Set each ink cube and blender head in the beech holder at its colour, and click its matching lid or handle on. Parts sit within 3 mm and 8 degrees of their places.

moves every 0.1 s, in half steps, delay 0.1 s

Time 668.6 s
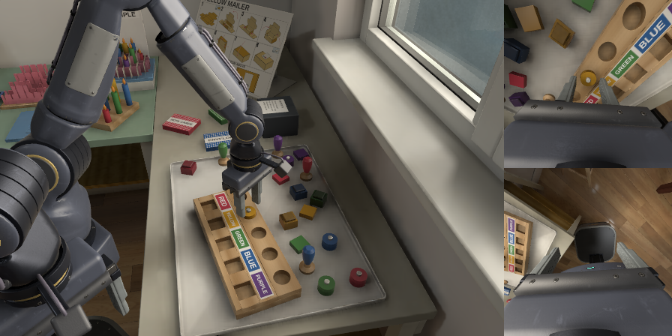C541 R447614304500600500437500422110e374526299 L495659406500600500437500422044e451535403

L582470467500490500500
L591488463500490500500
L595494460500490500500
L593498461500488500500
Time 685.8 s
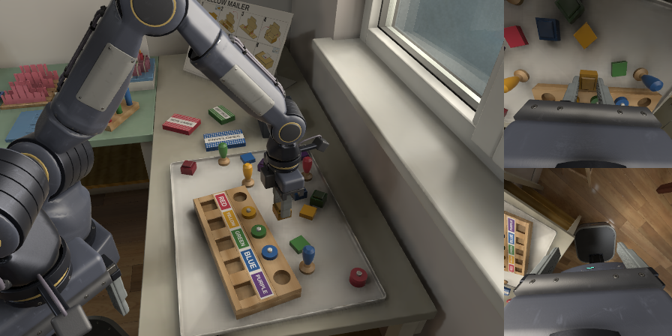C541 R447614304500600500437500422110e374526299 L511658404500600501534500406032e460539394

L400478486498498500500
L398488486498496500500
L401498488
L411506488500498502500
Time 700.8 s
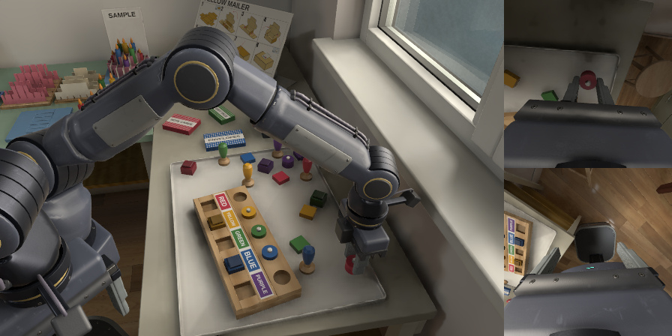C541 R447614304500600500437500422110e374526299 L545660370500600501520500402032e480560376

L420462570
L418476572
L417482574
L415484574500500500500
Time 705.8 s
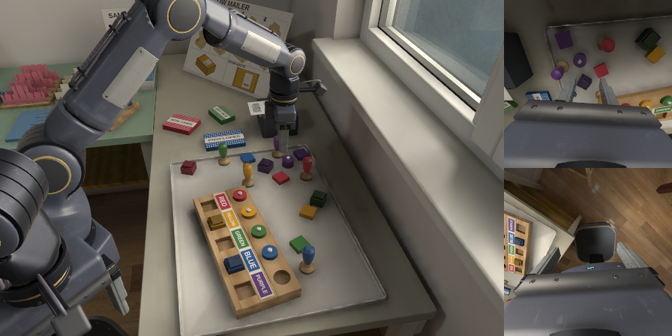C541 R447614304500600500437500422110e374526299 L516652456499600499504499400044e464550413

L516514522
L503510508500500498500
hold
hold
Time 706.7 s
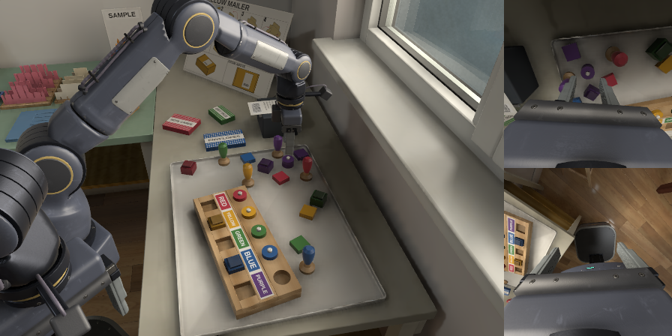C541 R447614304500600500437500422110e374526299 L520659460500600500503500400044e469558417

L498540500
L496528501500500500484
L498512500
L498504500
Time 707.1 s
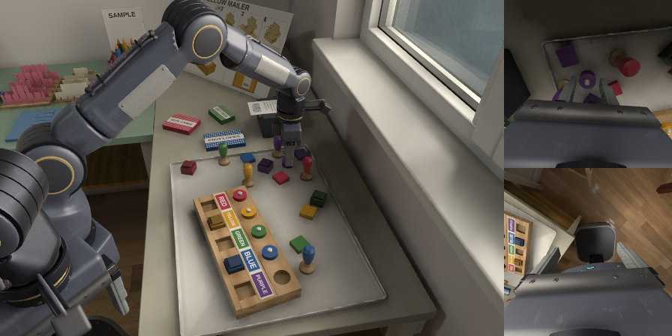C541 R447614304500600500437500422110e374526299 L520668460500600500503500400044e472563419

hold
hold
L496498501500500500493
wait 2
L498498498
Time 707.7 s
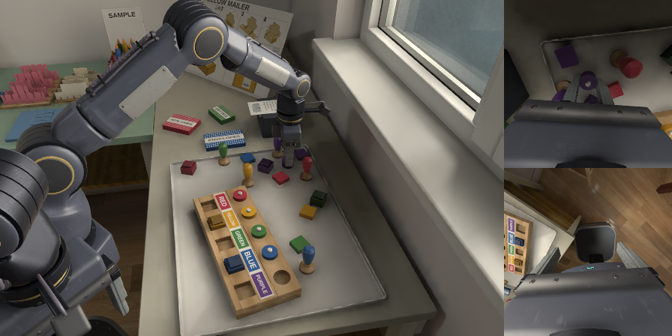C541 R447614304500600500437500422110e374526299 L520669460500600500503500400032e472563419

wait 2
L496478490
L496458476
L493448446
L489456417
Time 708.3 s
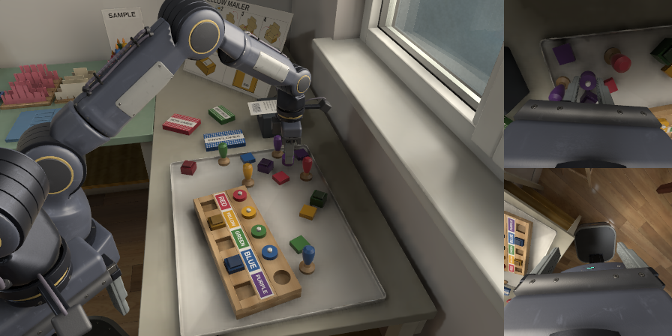C541 R447614304500600500437500422110e374526299 L519663457500600500503500400032e471560417

L488464397
L487474393
L487482393
L487486393
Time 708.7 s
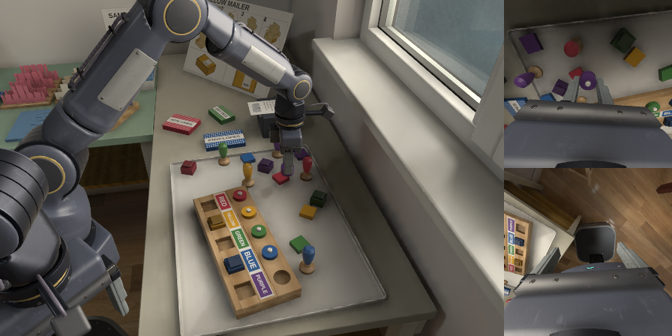C541 R447614304500600500437500422110e374526299 L517657436500600500503500400032e466548408

L489488392
L488490388
L487494391
L486494389
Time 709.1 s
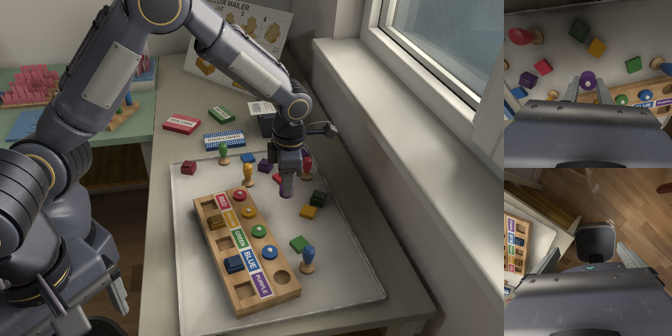C541 R447614304500600500437500422110e374526299 L515655414500600500503500400032e462542399

L486496389
L488498388
L487498391
L487500393
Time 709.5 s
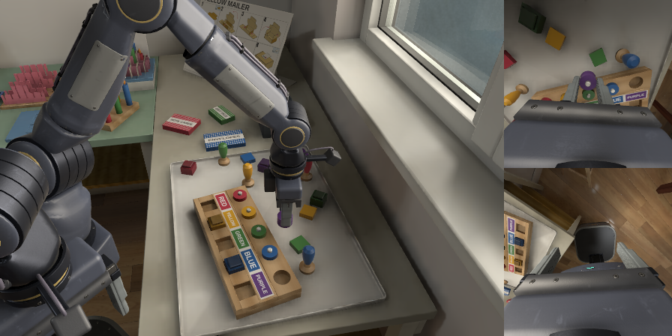C541 R447614304500600500437500422110e374526299 L513655391500600500503500400032e460539391

L487502393
L488502403
L489504421
L490508437
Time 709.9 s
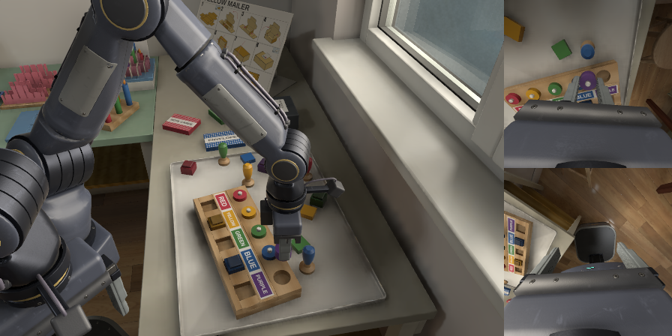C541 R447614304500600500437500422110e374526299 L511656371500600500502500400032e460538382

L494514461
L497514480
L499508492
L498502498
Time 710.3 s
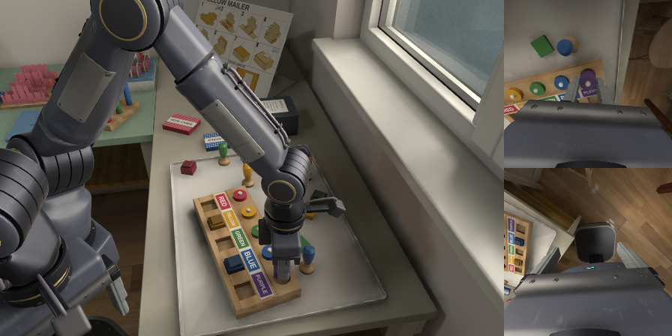C541 R447614304500600500437500422110e374526299 L511659363500600500503500400032e462539377

hold
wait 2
L498502500
L498506500
L498510500
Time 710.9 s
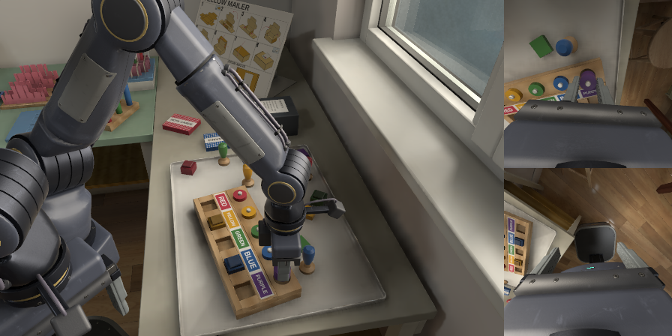C541 R447614304500600500437500422110e374526299 L511659363500600500503500400032e462540377

L498512500
L498514500
L498516500
L498514500
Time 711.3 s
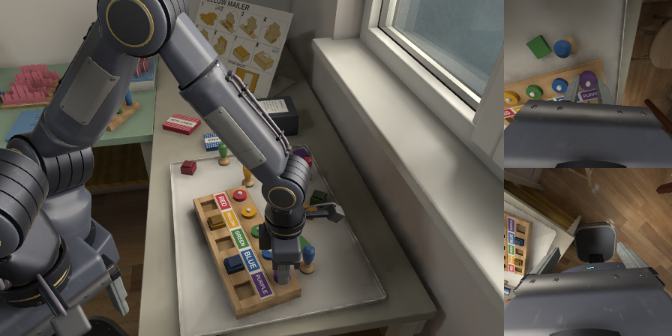C541 R447614304500600500437500422110e374526299 L511662363500600500502500400032e464541376

L498510500
L498504500
hold
hold
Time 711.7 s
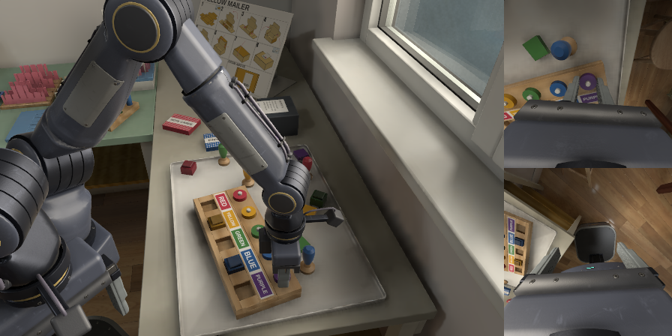C541 R447614304500600500437500422110e374526299 L511664364500600500502500400032e465542375

L498500500500500500512
hold
hold
hold
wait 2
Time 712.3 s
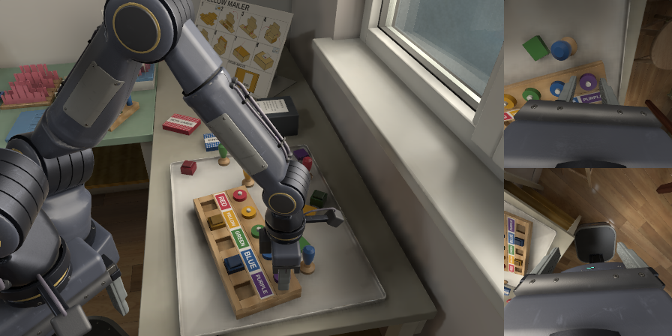C541 R447614304500600500437500422110e374526299 L511664364500600500502500400044e466543375

L498484500
L498460500
L505440515500504500500
L515434540500510500500
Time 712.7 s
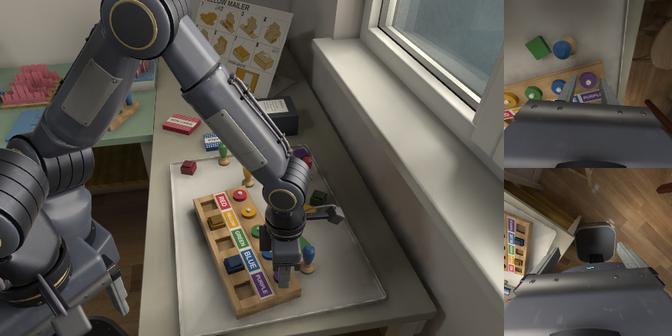C541 R447614304500600500437500422110e374526299 L511661364500600500502500400044e464541376

L527446569500516500500
L537470591500522500500
L540490601502524500500
L543498606502524500500
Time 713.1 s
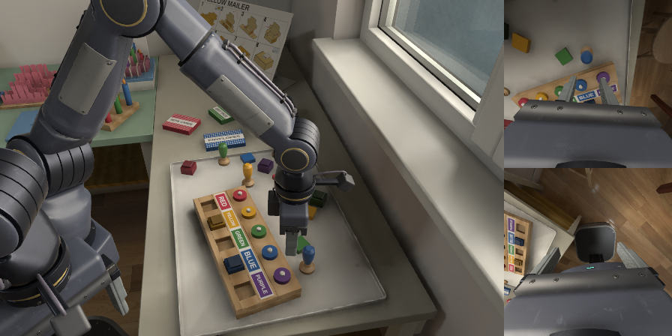C541 R447614304500600500437500422110e374526299 L516651376500600500492500400044e460538385

L543498606500524498500
L543498605500524498500
L543498606500524500500
L543500603500524500500
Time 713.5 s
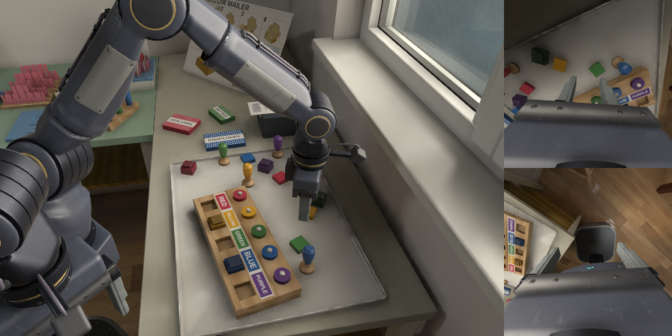C541 R447614304500600500437500422110e374526299 L525651398500600500475500403044e465542393

L540504599500524500500
L534506588500520498500
L524510563502514498500
L514514538502510498500
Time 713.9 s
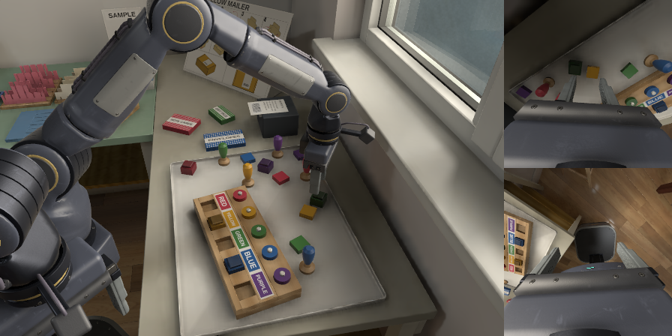C541 R447614304500600500437500422110e374526299 L534652418500600499460499408044e470550401

L505512517
L501506508
L498500500500500500500
L498498498
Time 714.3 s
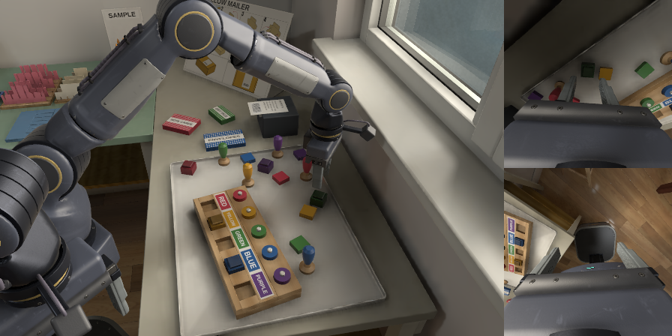C541 R447614304500600500437500422110e374526299 L536654424500600500456500410044e472554404

hold
L498510500
L496532499
L496548499
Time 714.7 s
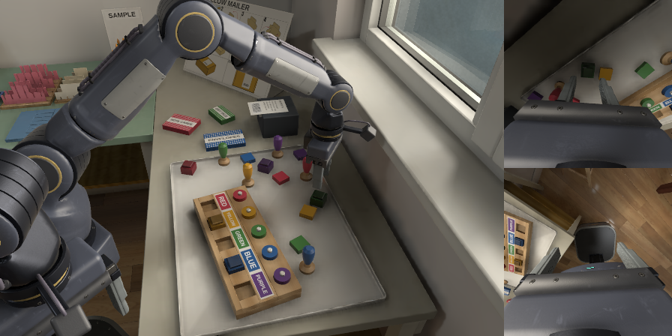C541 R447614304500600500437500422110e374526299 L536655424500600500456500410044e473554404

L498554500
L498546500
L498534500
L498520498500500500484
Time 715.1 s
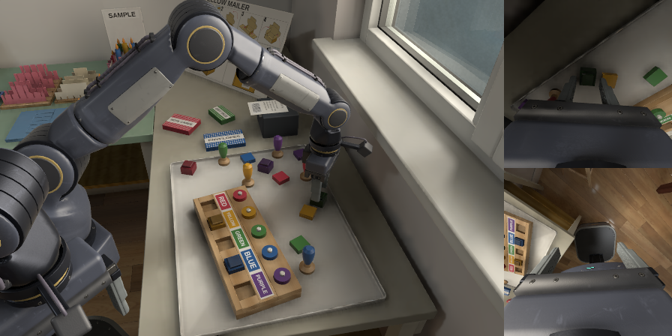C541 R447614304500600500437500422110e374526299 L536666424500600500456500410044e476560404

L498508500
hold
hold
hold
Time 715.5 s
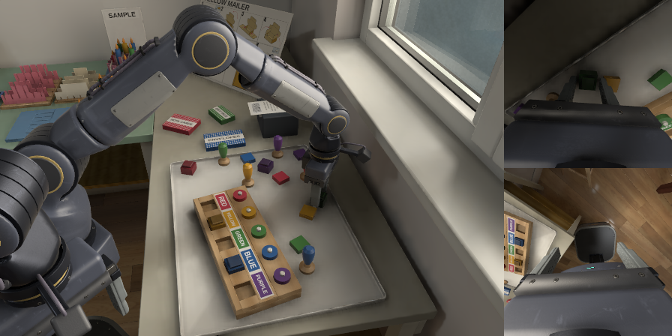C541 R447614304500600500437500422110e374526299 L536669424500600500456500410044e478561404

hold
L498498498500500498492
hold
hold
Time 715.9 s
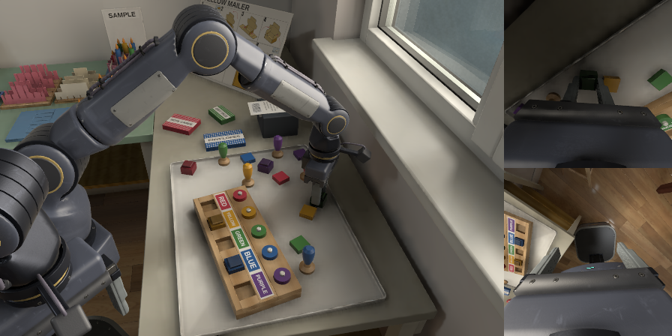C541 R447614304500600500437500422110e374526299 L536669423500600500456500410032e477561404

hold
L493474497500500500504
L487450492500496500500
L466430477500486500500
L443432462500476500500
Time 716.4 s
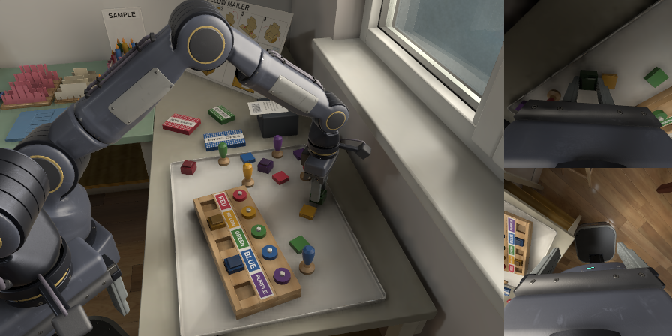C541 R447614304500600500437500422110e374526299 L535664423501600500456500410032e475558404

L425444451500468500500
L416458445500464502500
L411472439500462502500
L412480441500464502500
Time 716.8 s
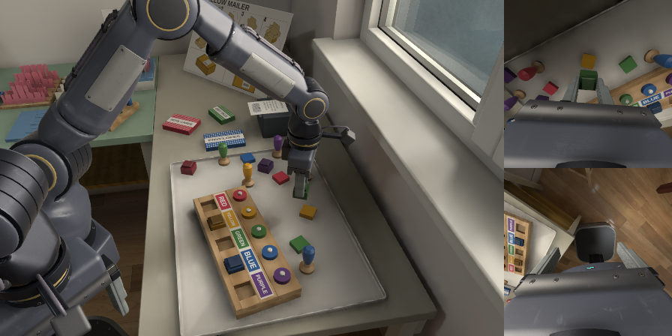C541 R447614304500600500437500422110e374526299 L522653413501600500476500403032e463543399

L409486440500462500500
L412490441500462500500
L413496439500462500500
L413500439498462500500
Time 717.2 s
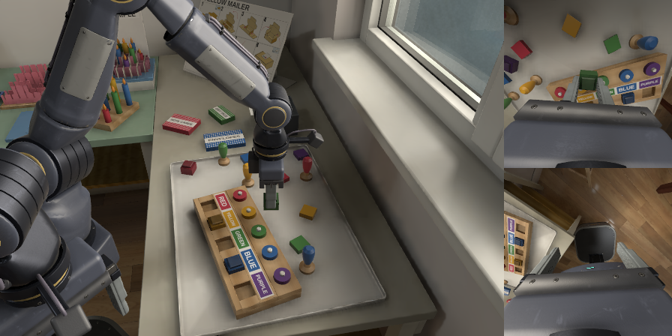C541 R447614304500600500437500422110e374526299 L504650401501600500503500400032e451533396

L416506443498464500500
L418514446500466500500
L435526458500472502500
L454534469500480502500
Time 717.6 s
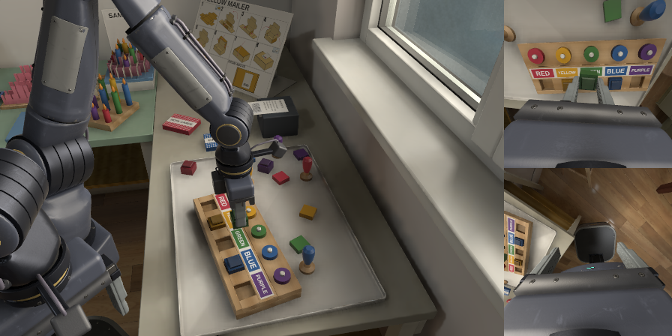C541 R447614304500600500437500422110e374526299 L487652389501600500528500404032e442529395

L475532484500488500500
L489524494
L496512499
L498504500
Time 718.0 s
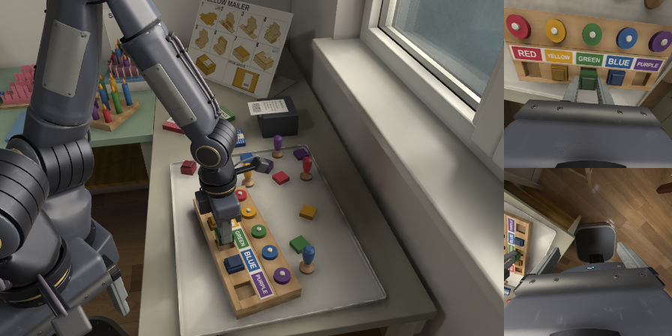C541 R447614304500600500437500422110e374526299 L481658385500600501537500407032e446530392

hold
hold
L500502498
L500506498500502500500
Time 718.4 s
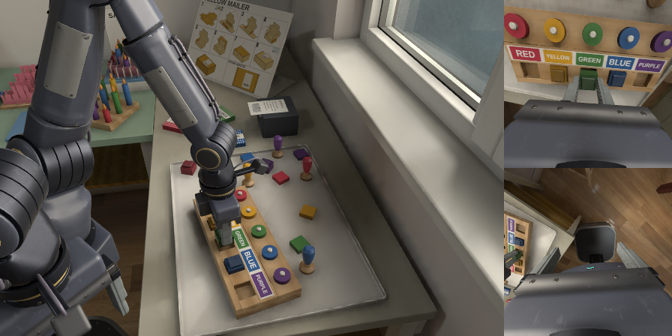C541 R447614304500600500437500422110e374526299 L481659385500600500537500407032e447530391

L500510500
L498512500
L496514501
L496516501
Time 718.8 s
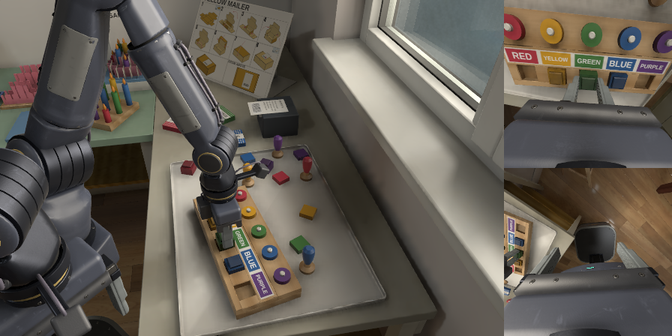C541 R447614304500600500437500422110e374526299 L481661385500600500536500407032e449531390

L498516500
L500512500
L500504500
hold
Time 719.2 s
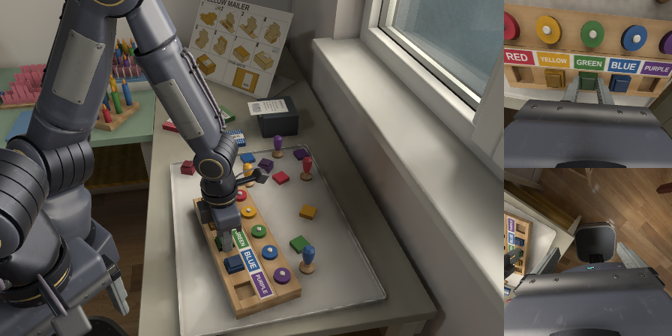C541 R447614304500600500437500422110e374526299 L481664385500600500536500407032e452533389

hold
L500500500500500500512
hold
hold
hold
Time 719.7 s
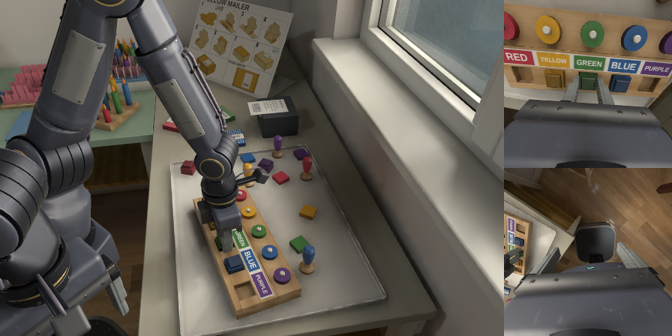C541 R447614304500600500437500422110e374526299 L481664385499600500536500407032e453533389

L498500500500500498500
L496498501
L496492501
L498472500
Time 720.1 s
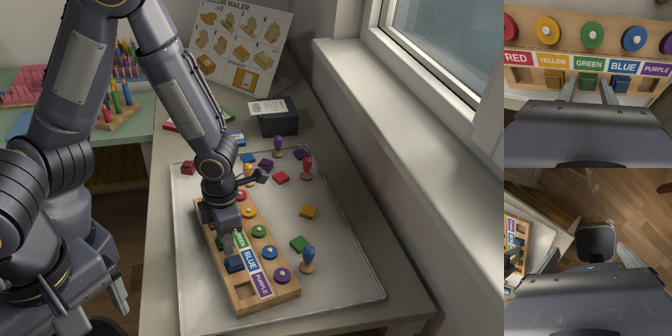C541 R447614304500600500437500422110e374526299 L481665385500600500536500407044e453533389

L495450505500502500500
L486436525500508500500
L476440550500512500500
L466460578500518500500
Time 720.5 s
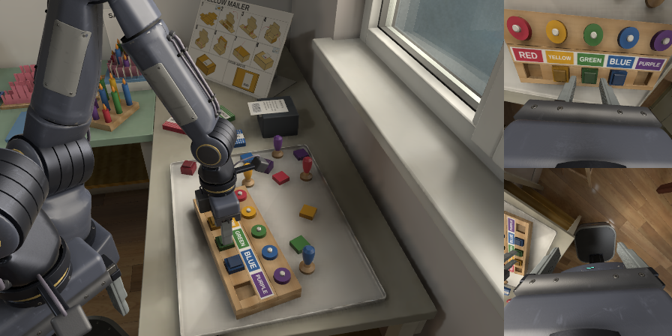C541 R447614304500600500437500422110e374526299 L480656387500600500534500406044e443529394

L457480598500524500500
L452494605502526500500
L452496605502526500500
L452498605500528500500
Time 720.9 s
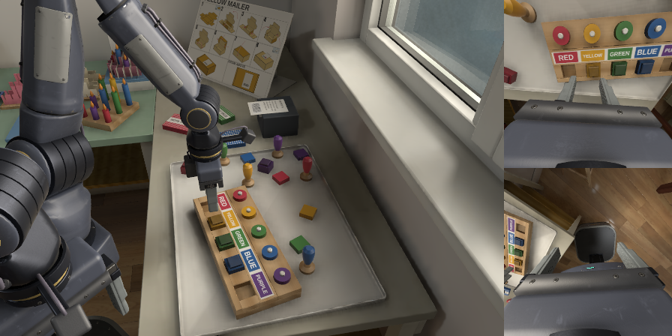C541 R447614304500600500437500422110e374526299 L473651405500600500520500402044e430526403

L452498607500528500500
L454500605502528500500
L454500605502528500500
L454500603502528502500
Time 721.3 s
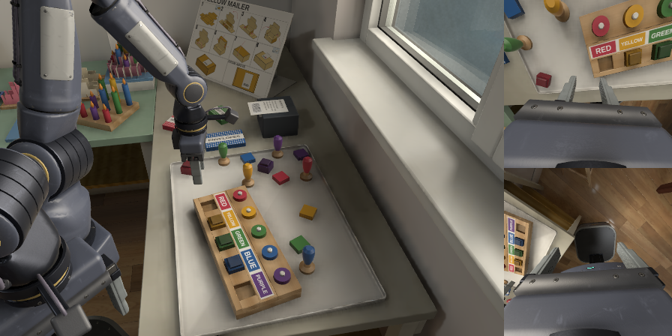C541 R447614304500600500437500422110e374526299 L463651427501600499501499400044e428526404

L454502605502526502500
L460506591502524500500
L467510574500522500500
L476514552500516500500
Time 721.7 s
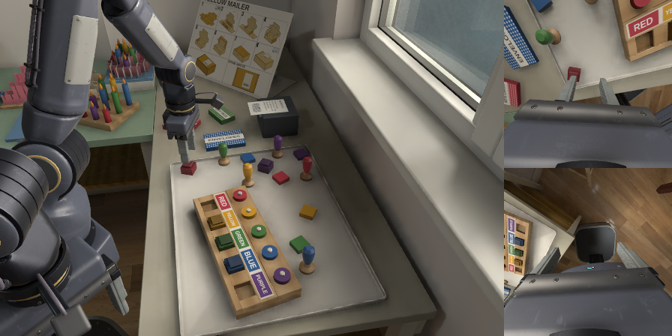C541 R447614304500600500437500422110e374526299 L455651447500600500484500401044e437529405

L485516531
L494510511502504500500
hold
L498498498
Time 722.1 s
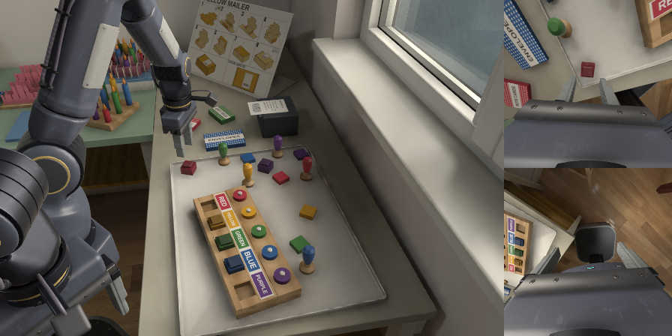C541 R447614304500600500437500422110e374526299 L451654455500600500477500403044e444533409

hold
L498502500
L498520500
L498542500
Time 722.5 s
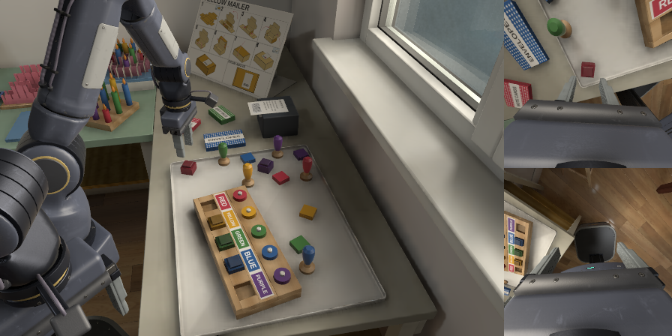C541 R447614304500600500437500422110e374526299 L451655455500600500476500403044e444533409

L498554498
L498554498
L498542498
L498528498500500500483
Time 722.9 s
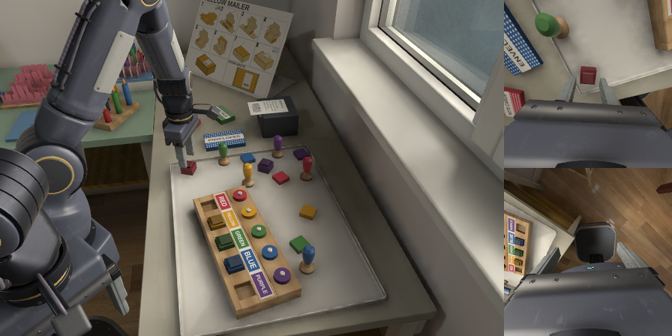C541 R447614304500600500437500422110e374526299 L451664455500600500476500403044e451539414

L498512498
L498504500
hold
hold
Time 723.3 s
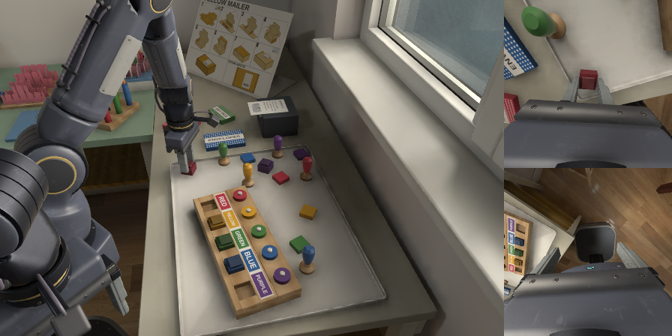C541 R447614304500600500437500422110e374526299 L451668455500600500476500403033e453542416

hold
L498500500500500498492
hold
hold
L501478496500498500504e497488480
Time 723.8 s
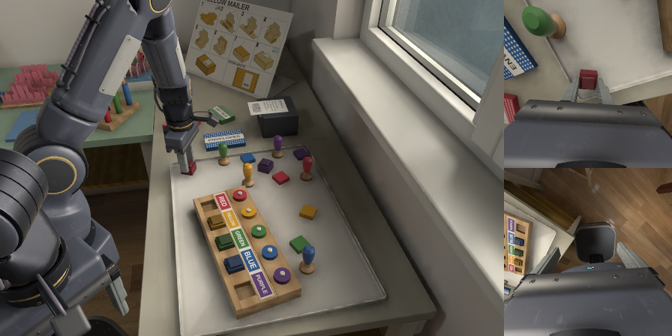C541 R447614304500600500437500422110e374526299 L451668455500600500476500403032e453542416

L504454489500496500500
L513444466500486500500
L523450442500476500500
L532470422500468500500
